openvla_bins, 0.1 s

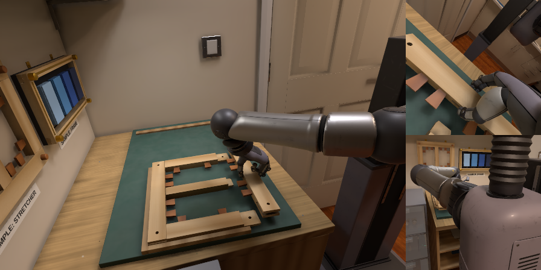R 134 109 630, -7 82 57, 99 -3 16, 35, tips 13 14 104, 20 62 105, 5 63 105, -8 36 47. Base. Camera 449, -8 -88 -46

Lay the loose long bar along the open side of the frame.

128 130 129 128 128 128 64 128 128 128 128 128 128 128 128 128 128 128 128 128 128 128
